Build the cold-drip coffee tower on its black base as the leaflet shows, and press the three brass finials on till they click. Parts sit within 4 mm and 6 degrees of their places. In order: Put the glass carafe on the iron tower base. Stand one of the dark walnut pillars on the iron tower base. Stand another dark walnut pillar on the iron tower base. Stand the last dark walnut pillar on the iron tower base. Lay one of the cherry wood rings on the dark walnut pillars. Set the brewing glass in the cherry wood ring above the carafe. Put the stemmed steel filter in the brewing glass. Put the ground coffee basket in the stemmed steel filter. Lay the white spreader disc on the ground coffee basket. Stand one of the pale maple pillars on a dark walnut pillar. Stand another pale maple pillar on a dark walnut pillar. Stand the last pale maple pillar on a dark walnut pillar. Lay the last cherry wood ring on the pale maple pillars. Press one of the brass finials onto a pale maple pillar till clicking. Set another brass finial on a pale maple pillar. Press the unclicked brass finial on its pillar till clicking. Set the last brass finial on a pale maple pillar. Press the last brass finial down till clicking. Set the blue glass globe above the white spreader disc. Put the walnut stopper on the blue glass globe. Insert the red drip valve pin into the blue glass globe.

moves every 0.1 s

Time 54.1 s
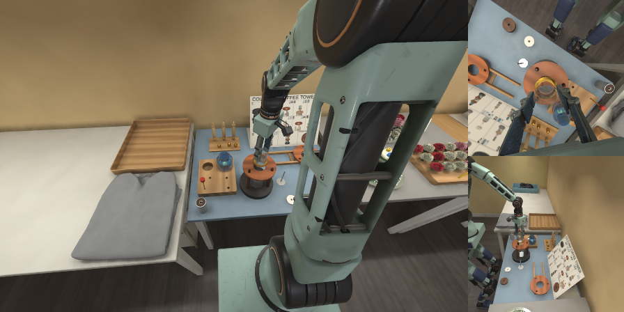C550 R529623360500600500437500422053e529501289

R500505500
R501505500
R500505500
R500505500
R500505500
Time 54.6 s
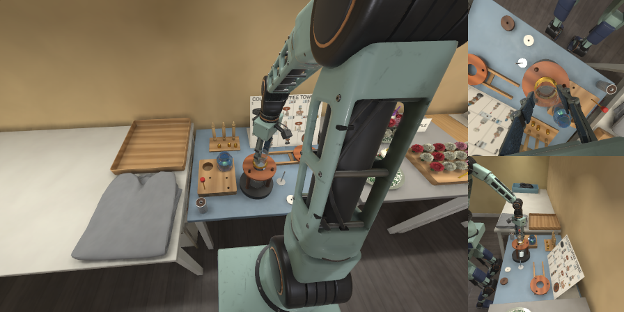C550 R529626360500600500437500422053e529502291

R500505500
R500505500
R500505500
R500505500
R500505500
